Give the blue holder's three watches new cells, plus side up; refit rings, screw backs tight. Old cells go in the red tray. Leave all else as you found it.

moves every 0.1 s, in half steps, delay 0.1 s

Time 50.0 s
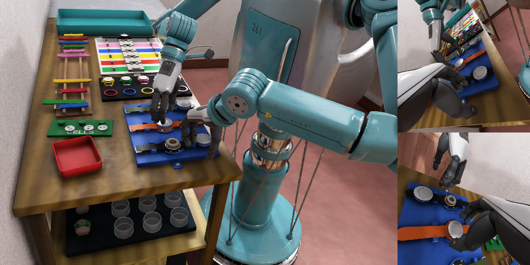C535 R490611430500600500463500407051t515514625i524580625m506580626e485583522 L514611397500600500566500425049t515486625i524421625m506421626e592562347

hold
hold
hold
R500506502
R500514502
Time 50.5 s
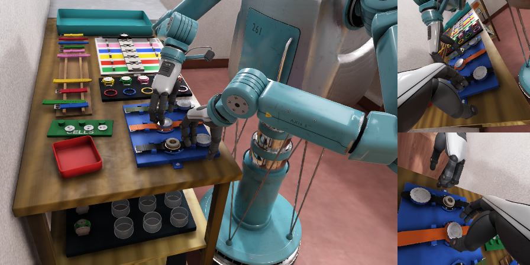C535 R490611429500600500462500408051t515514625i524580625m506580626e485583521 L514611397500600500566500425049t515486625i524421625m506421626e592562347

R500518500500502500500
R500520500t500502500i500498500m500498500
R500518500t500505499m500498499
R500514500t500502500m500498500
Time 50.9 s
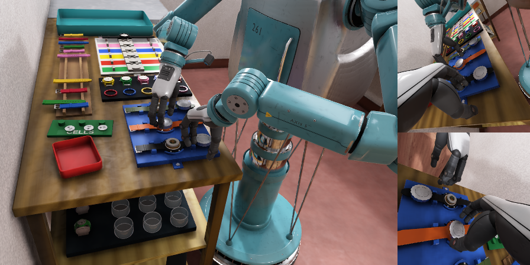C535 R490615430500600500461500408049t515515625i524579625m506579626e486584522 L514611397500600500566500425049t515486625i524421625m506421626e592562347

Rt500506500i500493500m500495500
Rt500504500i500490500
R500500500t500504500i500495500m500495500
Rt500499500i500501500m500495500
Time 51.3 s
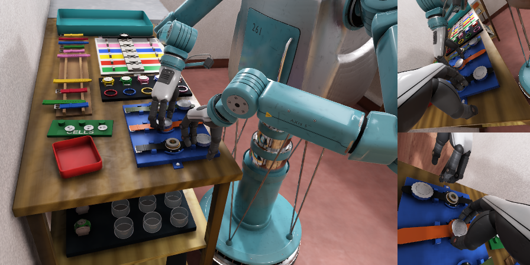C535 R490616429500600500461500408040t515519624i524573626m506574625e486584522 L514611397500600500566500425049t515486625i524421625m506421626e592562347

Rt500501500i499498500m500499500
Rt501517497i499490498m500493498
Rt502530492i498484496m500488495
R500500500500498500500t502525493i499488497m500489496
R500502500500488500500t503528492i498486497m499488496
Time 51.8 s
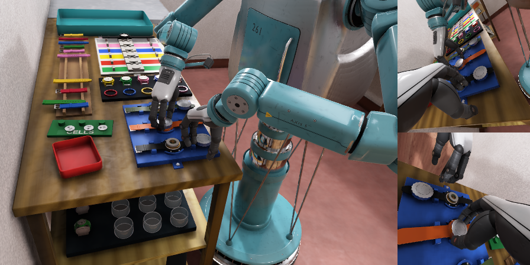C535 R490616430500600500461500408037t515520624i524571625m506572625e486584522 L514611397500600500566500425049t515486625i524421625m506421626e592562347

R500502500500476500500t503527493
R500504500500458500500t503528492m500487496
R500502500500442500500t501530491i498484496
R502502500500424500500t499532489i498483495m500487495
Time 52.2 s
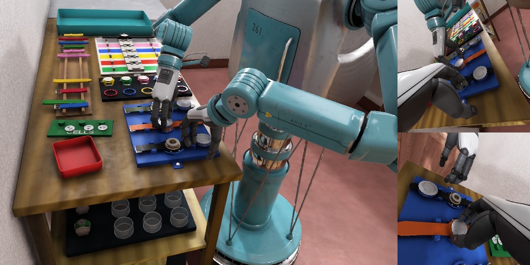C535 R490616430500600500483500402036t519521624i524572625m506571625e482580524 L514611397500600500566500425049t515486625i524421625m506421626e592562347

R502502500500410500500t496530491i498484496m500489496
R500500500500406500500t495523494i499487497m501492497
R500498500500408500500t494519495i499489498m501493498
R498498500500418500500t496515496i499491498m501494498
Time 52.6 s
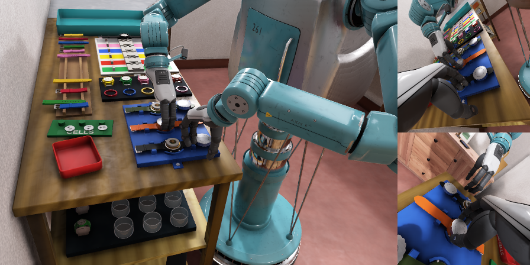C535 R490616430500600500536500407036t517521624i524572625m506571625e476573522 L514611397500600500566500425049t515486625i524421625m506421626e592562347

R500498498500432500500t498512498i499493499m500495499
R500500498500448500500t500510499i499494499m500495499
R502500498500464500500t501511498
R500500500500482500500t501512498
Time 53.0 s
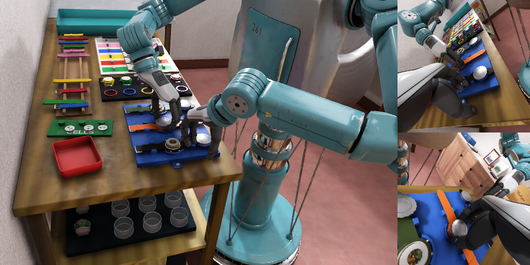C535 R490616430500600500576500435037t513520624i525571625m506572625e474569513 L514611397500600500566500425049t515486625i524421625m506421626e592562347

R500500500500494500500
Rt501513497
Rt501514497i499493498m500494498
hold
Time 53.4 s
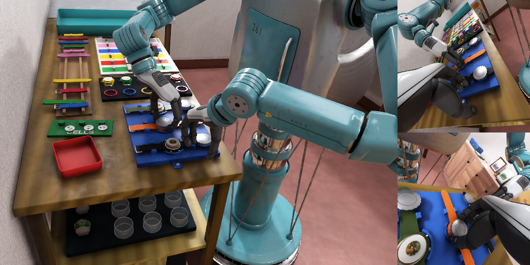C535 R490616430500600500581500442037t514520624i525571626m506572625e474569511 L514611397500600500566500425049t515486625i524421625m506421626e592562347

Rt500507499i499496499m500497499
Rt500500501i500500501m500500501
Rt500499500i500501500m500501500
Rt500499500i500502500m500502500
